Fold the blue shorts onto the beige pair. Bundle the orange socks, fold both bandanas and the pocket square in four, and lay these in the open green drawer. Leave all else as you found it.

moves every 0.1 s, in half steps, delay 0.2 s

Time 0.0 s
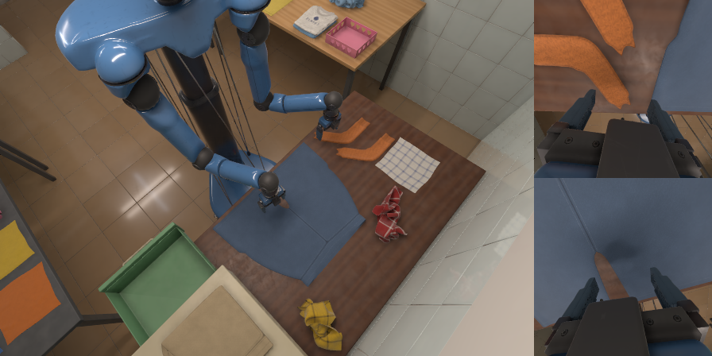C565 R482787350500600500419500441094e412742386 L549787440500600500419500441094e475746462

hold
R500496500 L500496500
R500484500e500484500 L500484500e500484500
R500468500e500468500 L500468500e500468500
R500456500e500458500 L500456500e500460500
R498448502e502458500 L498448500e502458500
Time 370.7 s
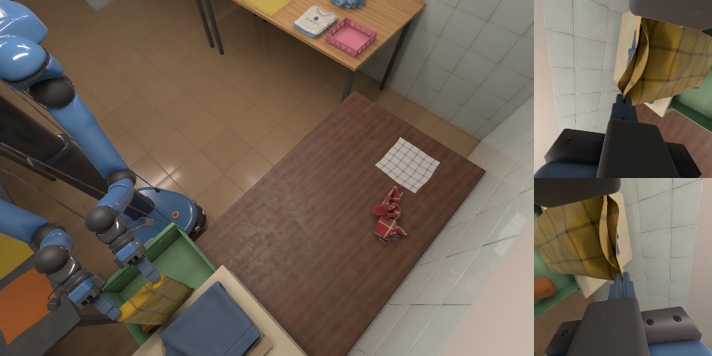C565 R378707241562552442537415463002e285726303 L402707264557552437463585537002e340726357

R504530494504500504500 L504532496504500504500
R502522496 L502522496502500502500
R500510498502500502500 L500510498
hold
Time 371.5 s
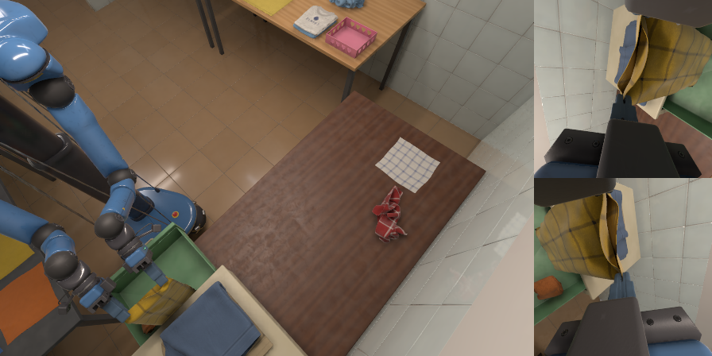C565 R379714239561556443539417460002e284726303 L403714263556556438461583539002e340727358

hold
hold
R492502507 L492502507502500502500
R485506513502500502500 L485506513504500504500
R477512520504500504500 L477512522504500504500
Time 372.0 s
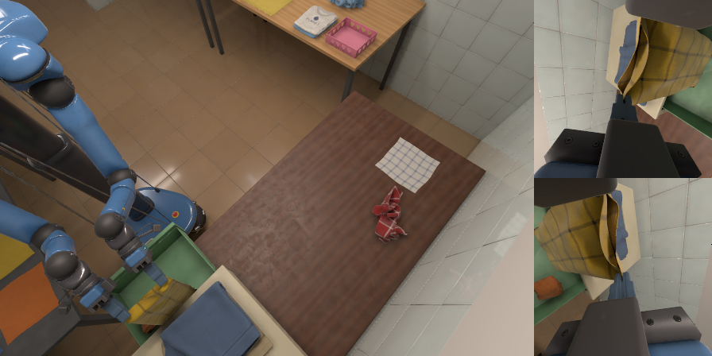C565 R379714239561556443539417460002e284727303 L403714263556556438461583540002e340727358

R472514526504500504500 L472516526504500504500
R470518528504500504500 L470518528504500504500
R472518526504500504500 L472518528504500504500
R472520526504500506500 L472520528506500506500
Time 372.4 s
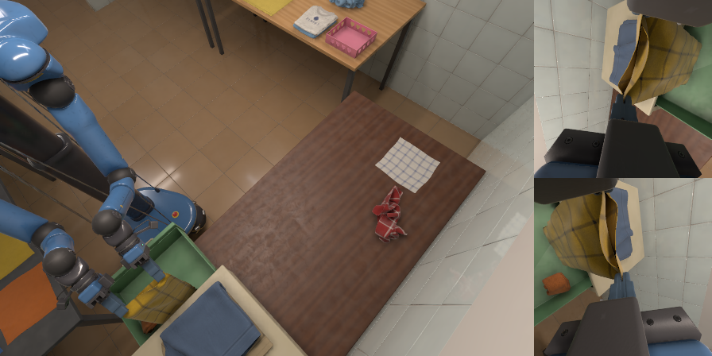C565 R373718244559559445541419458002e280730306 L398717268554559440458581542002e337730362

R472520528504500506500 L472520526506500506500
R474522528504500506500 L472520526506500506500
R474522528506500506500 L472522528504500506500
R472522528506500506500 L474522528504500504500
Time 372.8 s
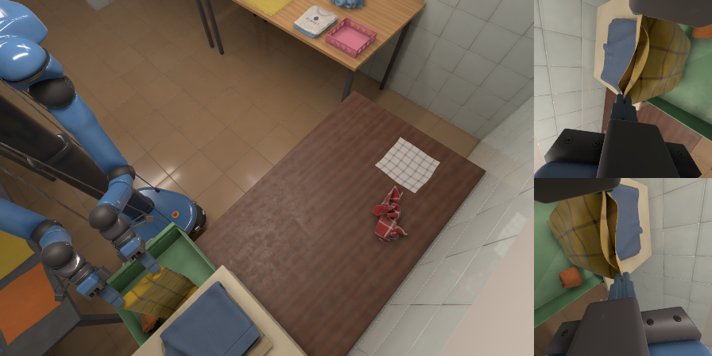C565 R367722250557563447544422455002e275733310 L391722274552564443456577546002e334732366

R472522528504500506500 L474522528506500504500
R474522526504500506500 L474522528506500506500
R474524526504500506500 L474524526504500506500
R476524526504500504500 L474524526504500506500
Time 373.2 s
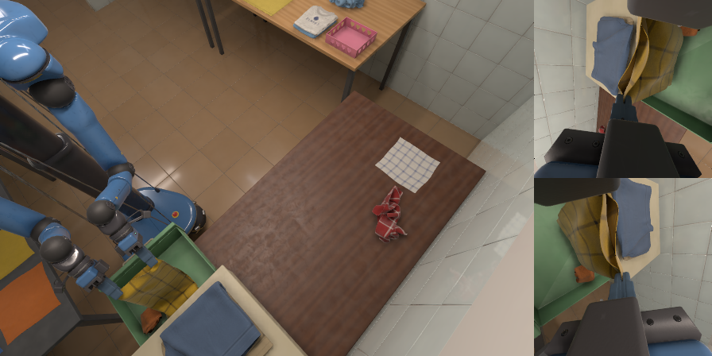C565 R361727256554567449547426452002e270735313 L386727280549567445453574549002e330735372

R476526526506500504500 L474524526504500504500
R476526526506500506500 L476526526504500504500
R476528524504500506500 L476528526506500506500
R476530524506500506500 L476530524507500508500
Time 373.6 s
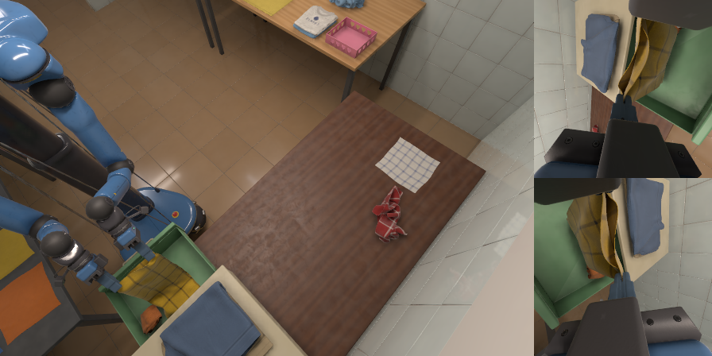C565 R356733262552571452550429450002e264737316 L380732286547571447451571551002e327737378

R478530524506500506500 L477530522507500508500
R479532521507500508500 L479532521506500506500
R479532521507500508500 L479532521506500506500
R479534521506500506500 L479534521506500506500
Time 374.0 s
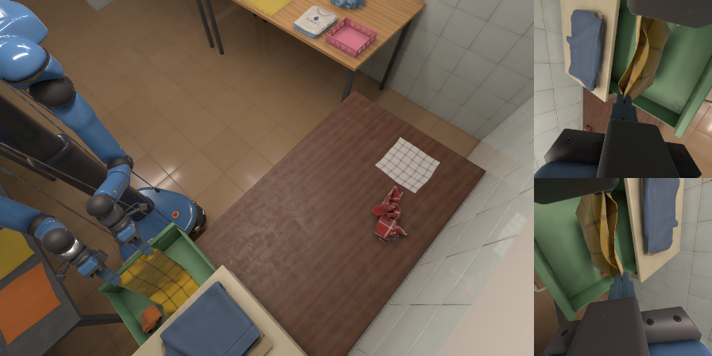C565 R351739267549575455553434447002e259739318 L375739291543575451447566554002e325739383

R479534519506500506500 L479534521506500506500
R479534519506500506500 L479534519506500506500
R481534519506500506500 L481534519506500506500
R483536519504500506500 L481536519506500506500
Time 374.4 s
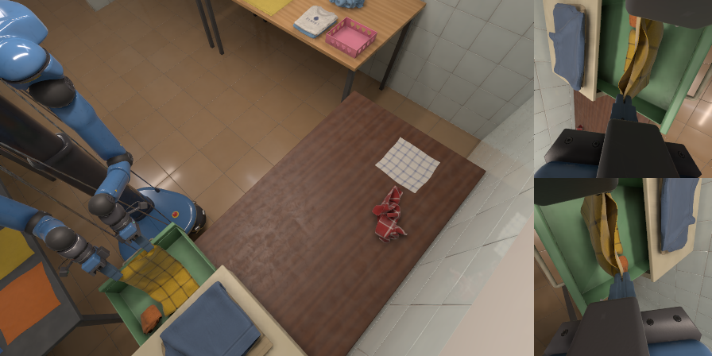C565 R346747271545579459556439444002e254740321 L370746296540579454445561557002e322740388

R483536519504500506500 L481536517504500506500
R481536519506500506500 L481536517504500506500
R483534517506500506500 L483534517504500506500
R485530513504500504500 L487528515504500506500
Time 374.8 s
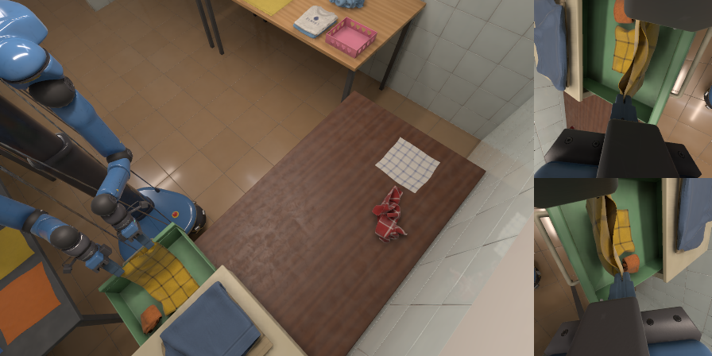C565 R342755276542582462558443441002e249740323 L366754300537583458442556559002e320741393

R491522509502500502500 L491520511
R496510504 L494510506502500502500
hold
hold
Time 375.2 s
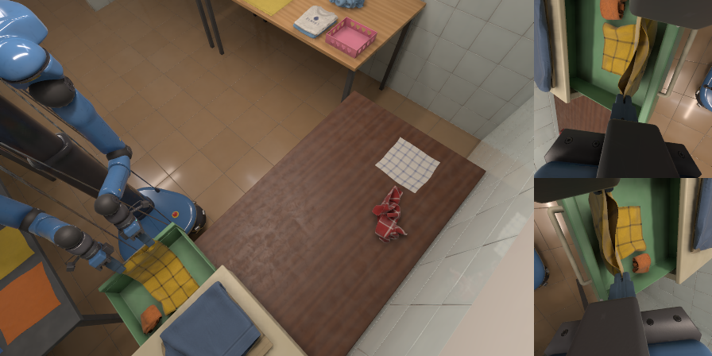C565 R340760278540584464559446440002e246741324 L364760303534585460440553561002e319741396

hold
L500500500
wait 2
R504500494500500502500 L506500494
R511502487502500502500 L513502487
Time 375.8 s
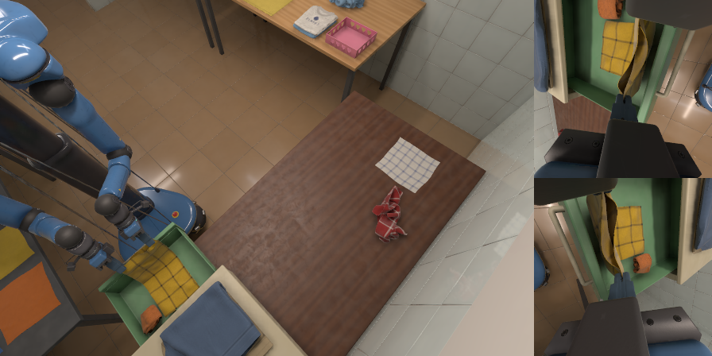C565 R340760278540584464559446440002e246741324 L364760303534585460440552561002e319741396

R519506481502500502500 L519506481502500502500
R522508476502500502500 L522510474
R524510474502500504500 L524510472502500502500
R524508474504500504500 L526510474502500502500
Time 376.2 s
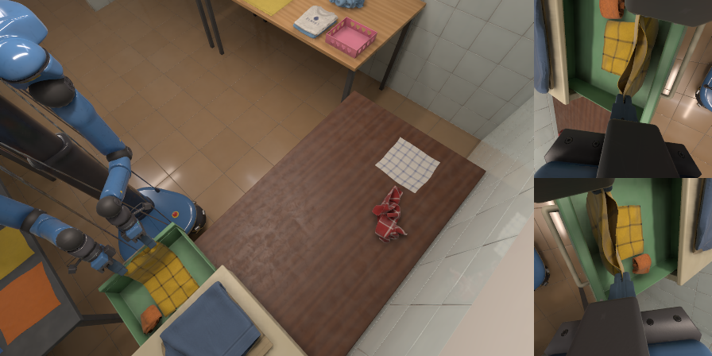C565 R343761275539585465560448439002e251740322 L367761299534586461440551561002e321740391

R522510476 L524510474502500502500
R522512476502500502500 L524510474502500502500
R522512474502500502500 L524512474502500502500
R522514474502500504500 L522514474502500502500
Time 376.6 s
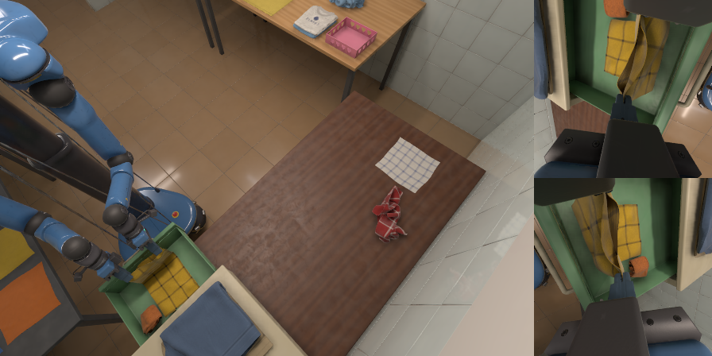C565 R348764270537587467561451438002e258739318 L372764293532587463439549562002e325739384

R522514476502500504500 L522516474502500502500
R522514476502500502500 L522516476502500502500
R522518476502500502500 L523516478502500502500
R522518476 L522518476
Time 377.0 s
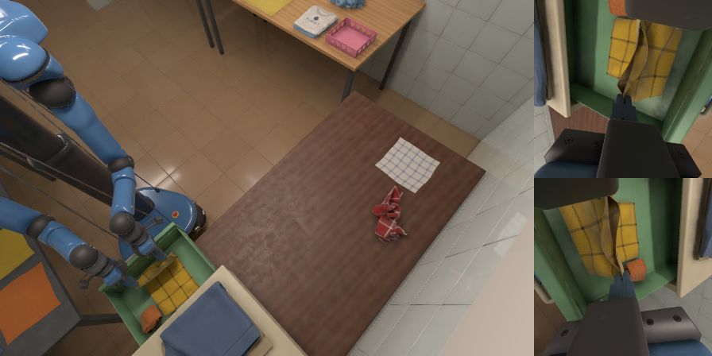C565 R353767264535588469562453437002e264737315 L377767288531588464438547563002e328737378

R521520479502500502500 L520520477500500502500
R519522479 L521520479502500504500
R521522479 L521522479
R521522479502500502500 L521524479
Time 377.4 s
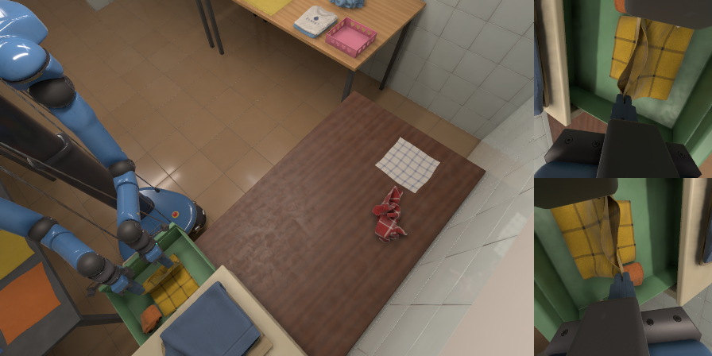C565 R358772259533590470563455436002e269735311 L382772283529589465438545564002e331735373

R521522479 L519524479502500502500
R519524481502500502500 L519524481
R517526481 L519524481
R517526481502500502500 L519526481502500502500
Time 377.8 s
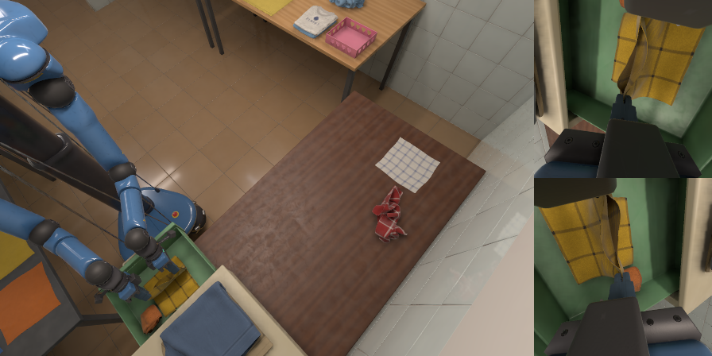C565 R362777254533590472563457436002e274733308 L387777278528590467437543564002e335733367

R517526481 L517526481
R519526481 L517526483
R517528483 L517528483
R517528483500500500500 L517528483
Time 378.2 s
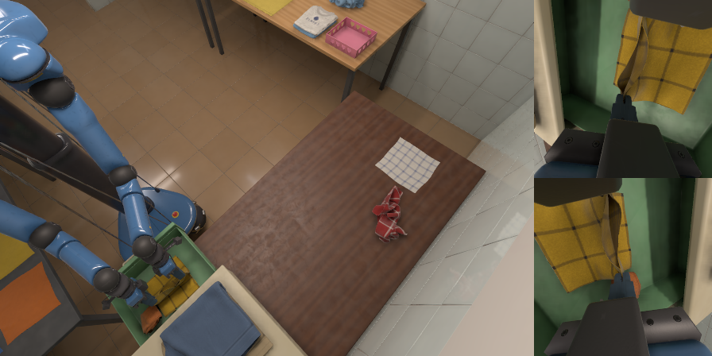C565 R366783250531591473564459435002e279730304 L391783273527591468437542565002e338730363

R515530485 L515528485500500502500
R515530485502500502500 L515528483
R513530485 L515530483
R513528485 L513530485
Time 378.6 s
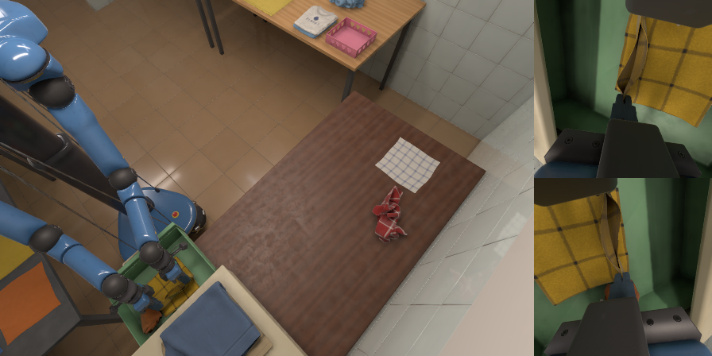C565 R370790246531591473564459435002e284726301 L394789270526591468436541565002e341726357

R511524487 L511524489
R507516491 L508516493
R502508498 L502508498
hold
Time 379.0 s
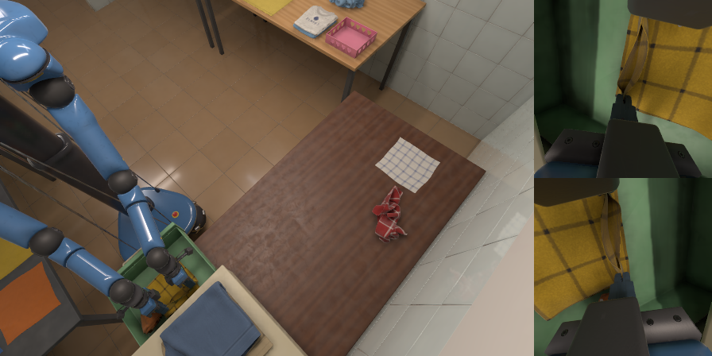C565 R373796243530592474564460435002e288722298 L397796267526591468436541565002e344722353

hold
L500498500502500500500
hold
hold
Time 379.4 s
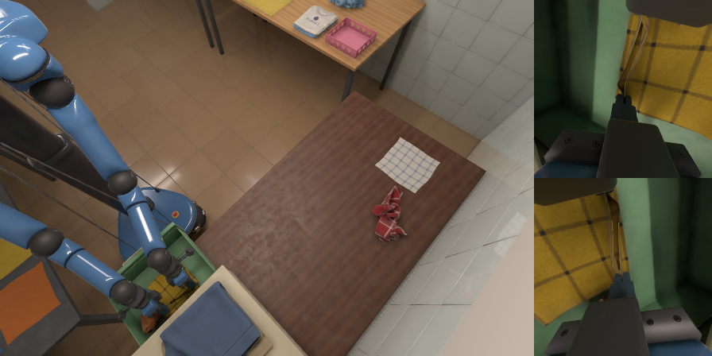C565 R373796243531591474564460435002e288722298 L397796267526591468436541565002e345722353

hold
R502500498500500498510 L502500498500500500508
R506500494500498498518 L504502496498500500518
R507498491 L506498494
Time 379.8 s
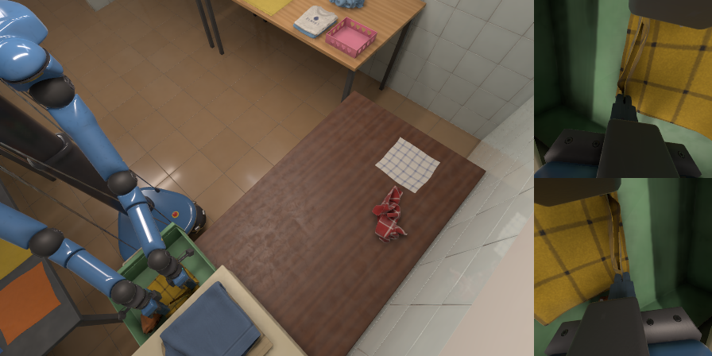C565 R373796243531591474564460435002e288722297 L398796266526591469436541565002e345721352

R508496493500500500524 L506498494500500502524
R506496496 L506496494
R506496496 L506496496
R504496498
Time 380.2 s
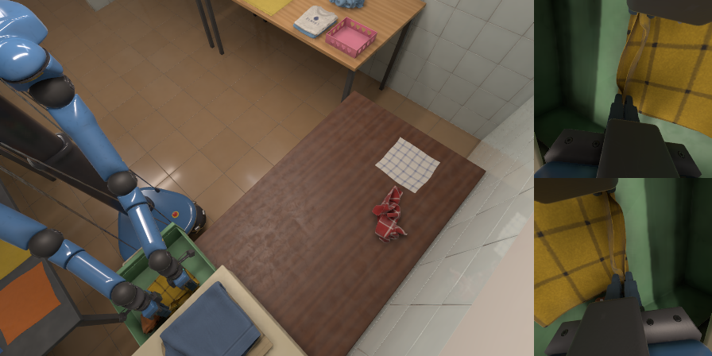C565 R374796241531591474564459435024e290720296 L399796265526591468436541565020e346720350

R500496500 L500496500
R498492500 L498490502
R498484500 L498482502
R500476502 L498476502
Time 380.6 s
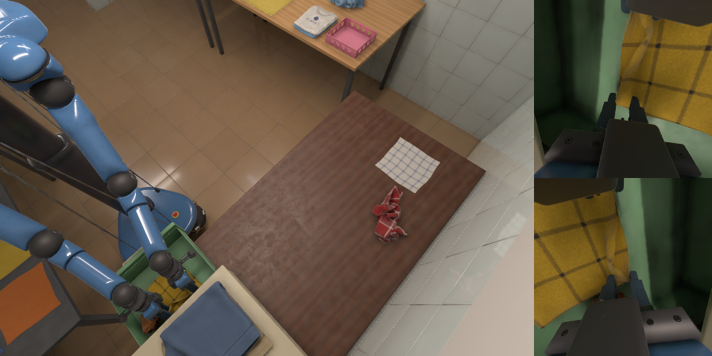C565 R375795241531591474564459435026e290720296 L399795264525591468436541565026e346720350

R498468502 L498470500
R496458504 L496460502
R492450507 L494450506
R491442511496500498500 L491440511498498496500
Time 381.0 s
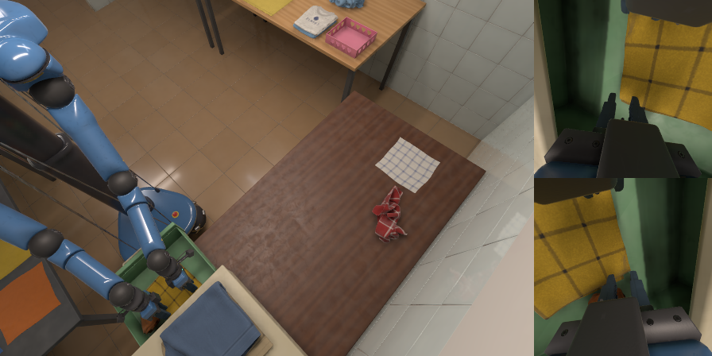C565 R375789241531591474564459435026e288722297 L399790265526591468436541565026e345722352

R487434515494500494500 L485432515496498494500
R476428524494500494500 L476428524494500494500
R466424532494500494500 L468424532493502492500
R457426543493500492500 L457426543493500492500
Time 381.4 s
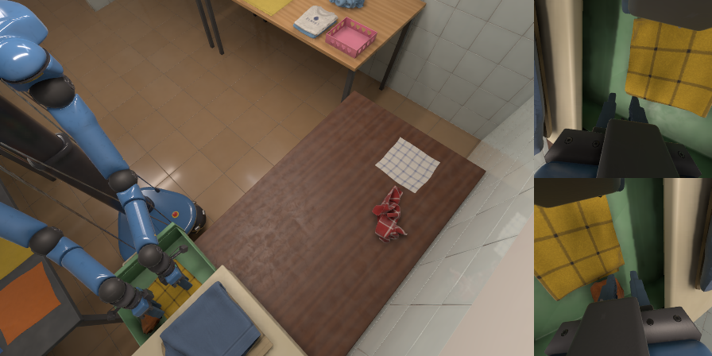C565 R372776244534590471563456436026e282727302 L396776267528590466436544563026e341727359

R449432552493500492500 L447432552494500494500
R448442554494500494500 L448442554494500494500
R451452550494500494500 L451452550496500494500
R463464539 L462466537498500496500
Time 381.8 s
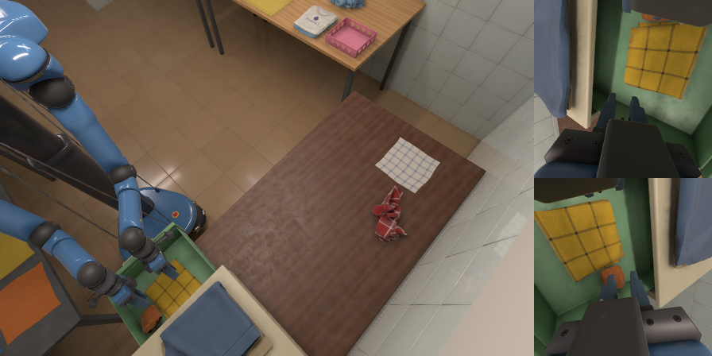C565 R362760253538586467561449439026e271734310 L387760277533586461439551561026e333734370

R474476526 L474476526
R487490513 L487488511
hold
hold
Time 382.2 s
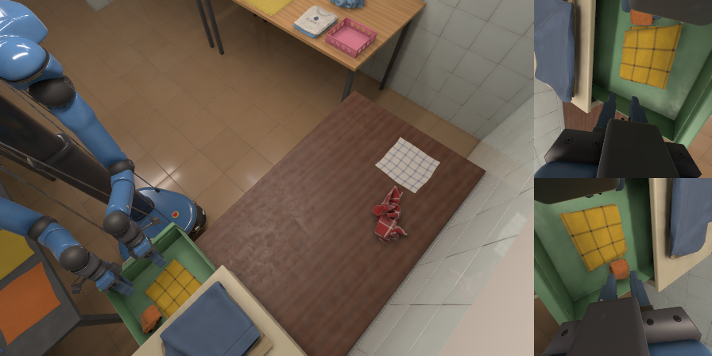C565 R355753261540584465559446440026e265737314 L379753285535585460440553560026e329736375

L500500500
R500498500
B501504500
B503511500
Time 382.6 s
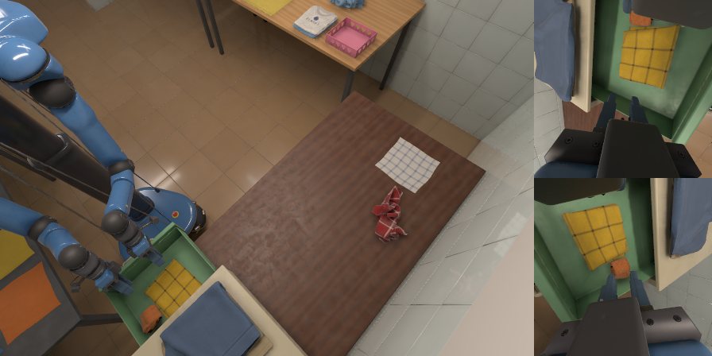C565 R355753261540585465560447440026e266737314 L379753285535585460440553560026e329736375

B505521500
L506502504 B507529501
B508537501
B510544501
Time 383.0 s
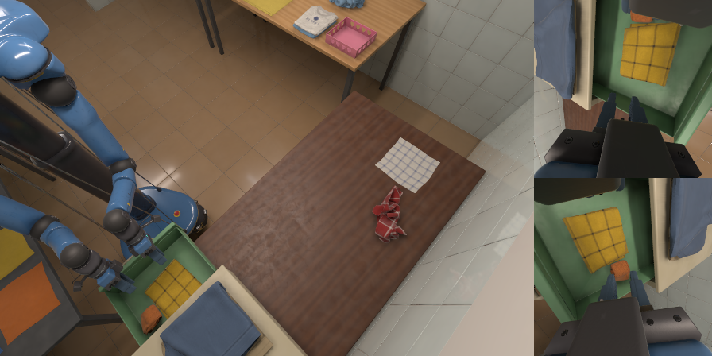C565 R359753264541584465559447440026e273737318 L383753288535585460441553561026e336736379

B512550500
B513555501
B514559501
B515563501
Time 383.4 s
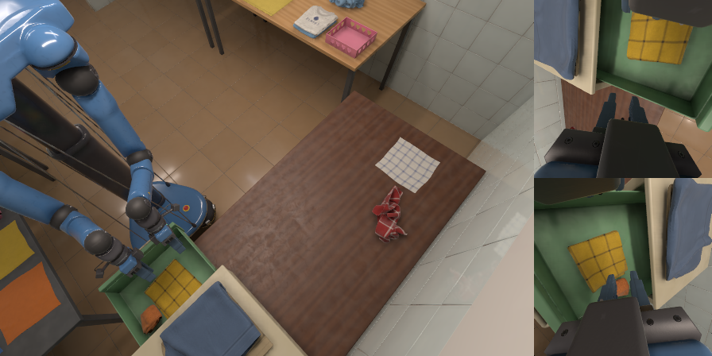C565 R378753275540584465560447440026e292737329 L402753299535585460440553560026e355736391

B515566501
B515567501
B516568501
B516567501
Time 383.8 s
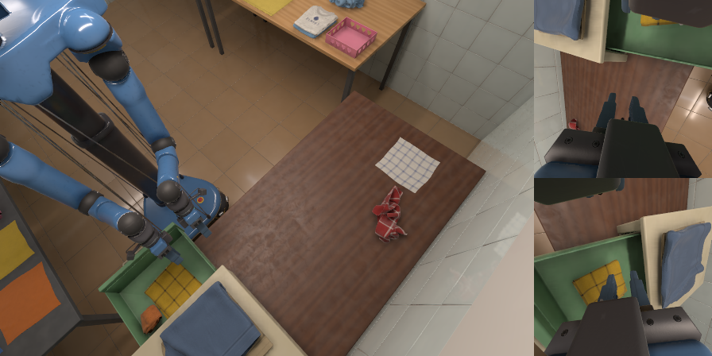C565 R403753291540585465560447440026e317737345 L427753315535585460440553560026e380736407

B515565501
B514561501
B514558501
B513554501
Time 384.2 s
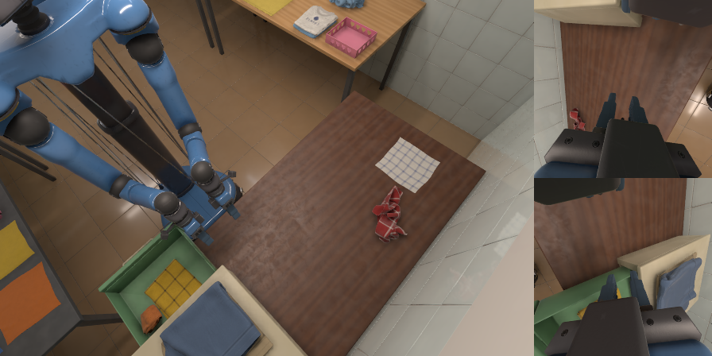C565 R429753307540585465560447441026e342737360 L453753331535585460440553560026e405736422

B511548501
B509541501
B508534500
B507526500
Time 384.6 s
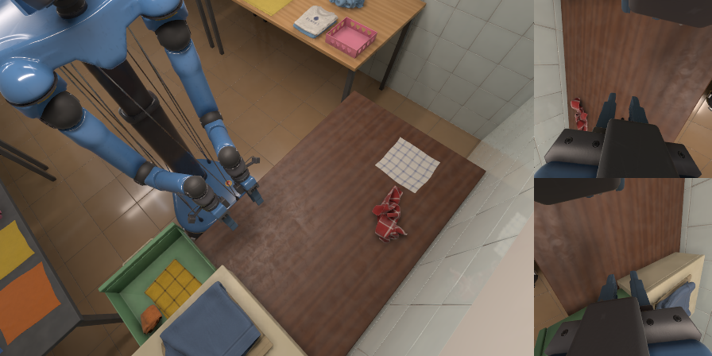C565 R450753320540585465561447441026e361737372 L474753344535585460439553560026e424736434

B504518500
B502510500
B502505500
B504506501
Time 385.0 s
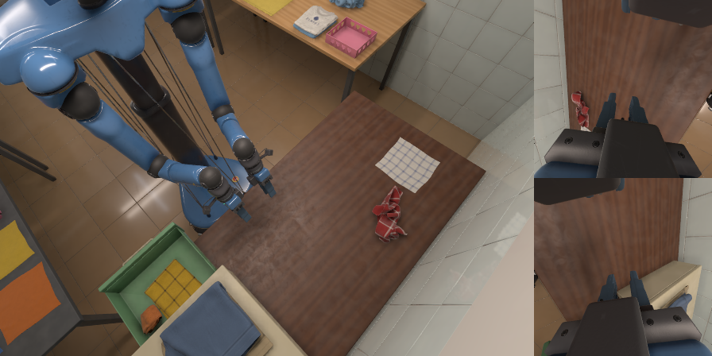C565 R459753325540585465561447441026e369737377 L483753350535585460439553560026e432736439

B508513501
B513522500
B518530500
B523537501
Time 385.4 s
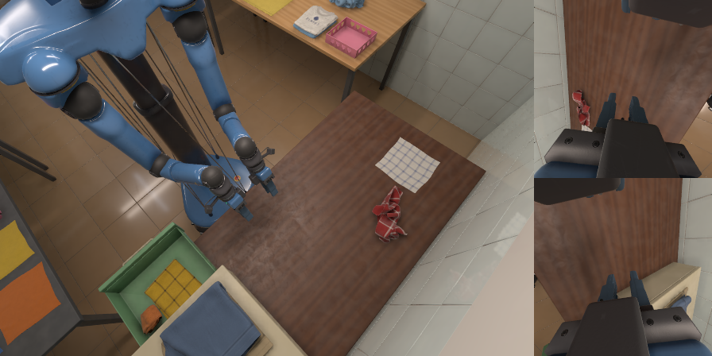C565 R462753326541584465560446441026e375737378 L486753350536585461440553560026e437736440

B526542501
B529547500
B531551500
B533554501
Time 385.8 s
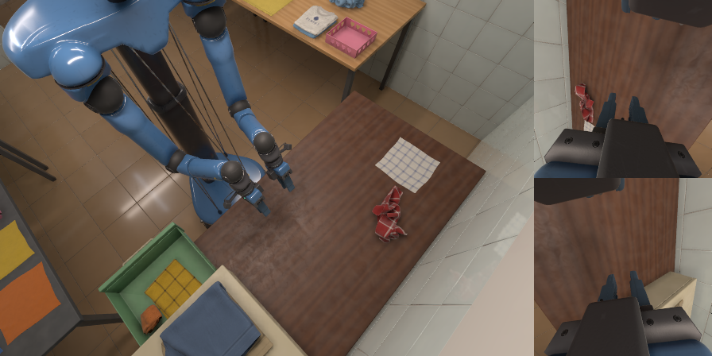C565 R482753331541585465561447441026e395737383 L506753356535585460439553559026e458736446

B534556501
B536558501
B536559501
B536558501
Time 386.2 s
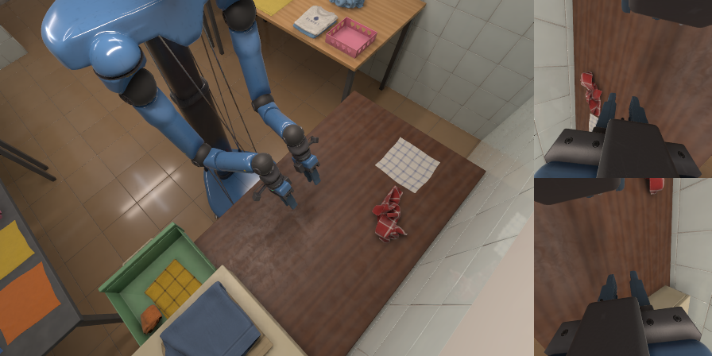C565 R510753338541585465561447441026e424737390 L534753362535585461439553559026e486736453

B535556501
B533553501
B530550501
B528546500
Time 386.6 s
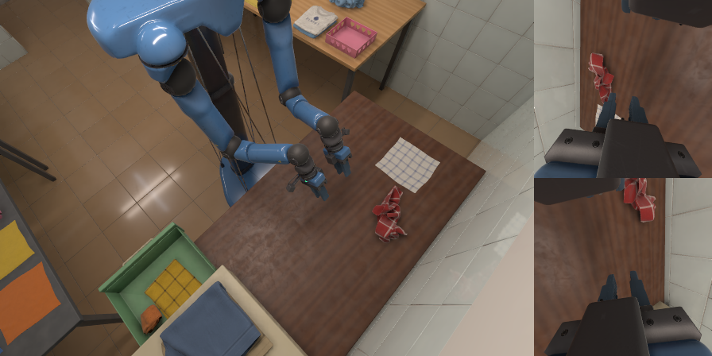C565 R540753346541585466561447441026e452737397 L563753370535585461439553559026e515736460

B525540500
B521534501
B517527501
B513520500
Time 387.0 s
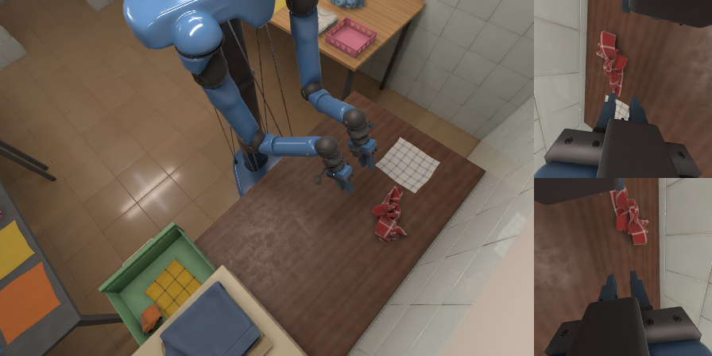C565 R562753351541585465561447441026e473737402 L586753376535585461439553559026e535736465

B508513500
B503506500
hold
hold
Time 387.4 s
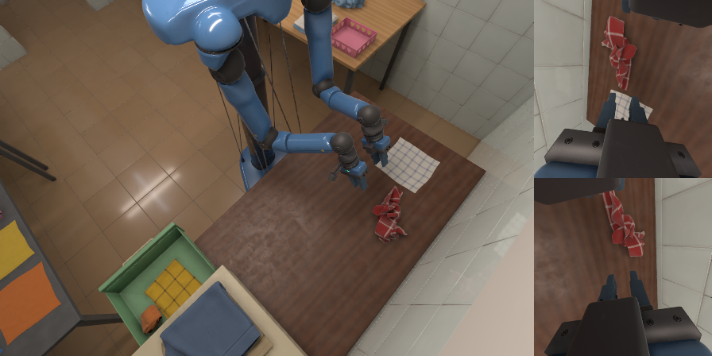C565 R571754354541585466561447441026e481737404 L595754378535585461439553559026e543736467

hold
hold
hold
hold
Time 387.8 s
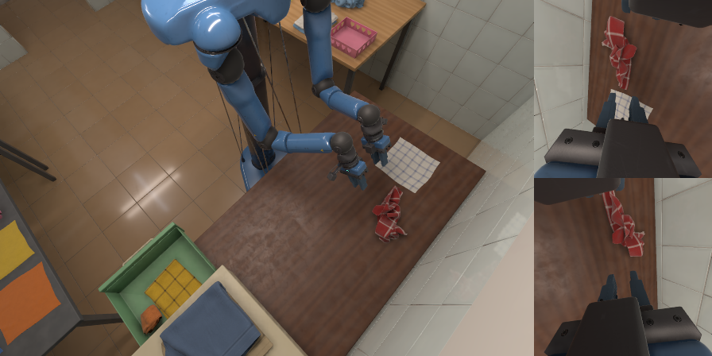C565 R570753353541584466561447441026e480737404 L594753378536585461439553559026e542736467

hold
hold
hold
B500497500
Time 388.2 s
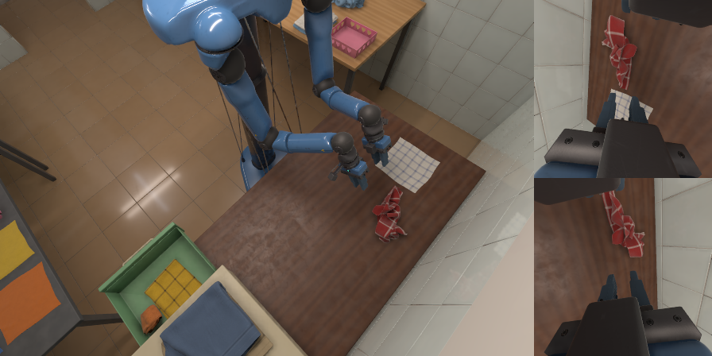C565 R571753354541585466561447441026e480737404 L595753378535585461439553559026e542736467

B501487499
B501474497
B502461496
B502452495
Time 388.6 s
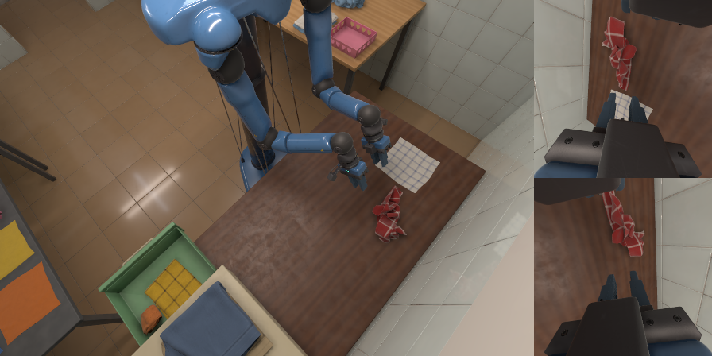C565 R569753352540585465561447442026e477737400 L593753376535585460439553559026e539736463

B502449495
B502453495
B502462496
B501475497
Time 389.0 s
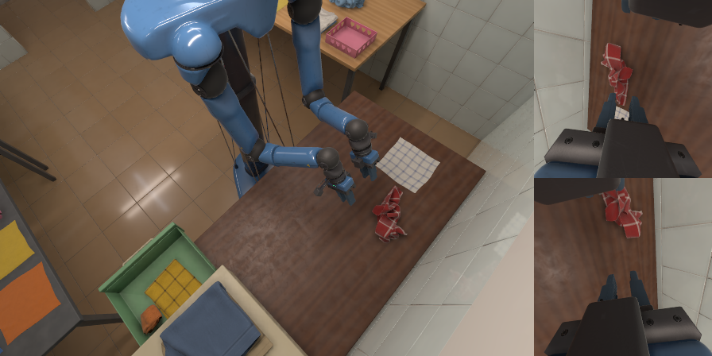C565 R552753333540585465560447440026e461737384 L576753357535585460440553560026e525736446

B501489499
hold
hold
hold
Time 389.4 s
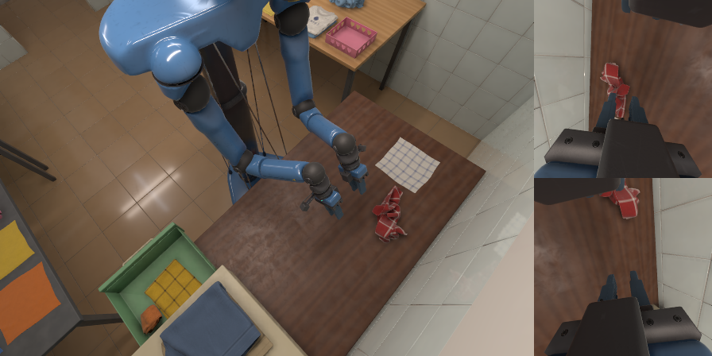C565 R545753326540585465559447440026e456737379 L569753349535585460441553561026e520736440

hold
hold
hold
hold
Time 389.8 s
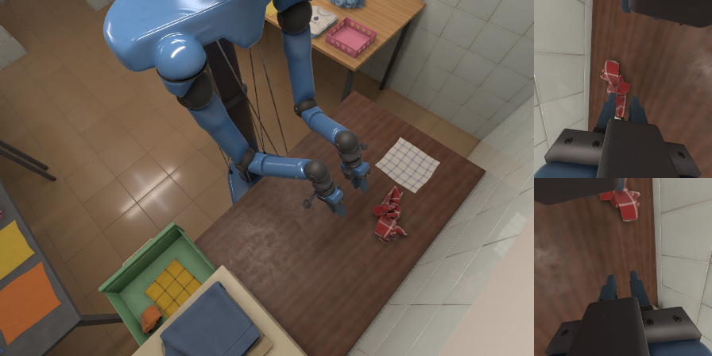C565 R546753327540585465560447440026e457737379 L570753351534585460440553560026e520736441

hold
hold
R498500500498500500518 L510508499506504500530
R496504496496498500500 L520516495512510499500
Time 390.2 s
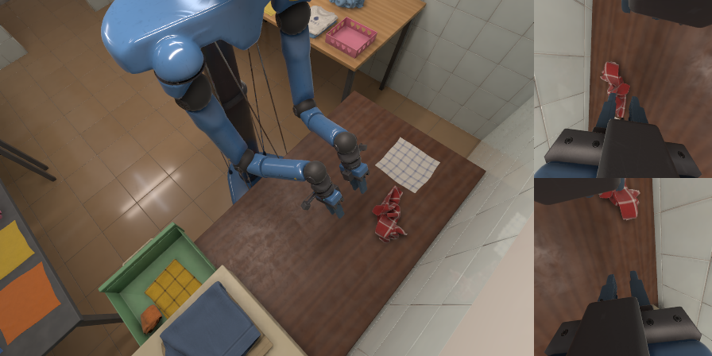C565 R546753326540585465560447440026e456737379 L570753350535585460440553560026e520736440

R494506494496496500500 L530526492518518499500
R493508492494496500500 L537532491522522498500
R495508492492496499500 L542536493524522498500
R494508494492496499500 L542536493524522498500
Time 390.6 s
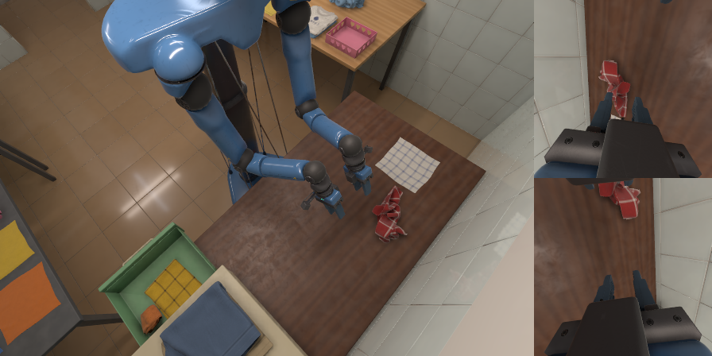C565 R545754326541584463561445443044e455737380 L575758349532588466447546571051e524734435

R494508494492496501500 L538534495524524498500
R494508494492494501500 L534530496524524498500
R494508494492494499500 L532530494524522498500
R494508494494496498500 L532530496524522498500
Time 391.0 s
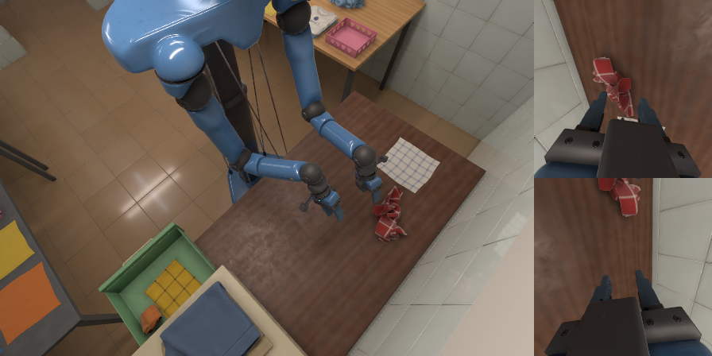C565 R544756324542581459563442448044e452738381 L584766348527593477462532587056e530729428

R496508494494496500500 L528528498524522498500
R496508496492496501500 L524528498524522498500
R496510496492496501500 L520526499524522498500
R498510496492496499500 L516528499522524498500
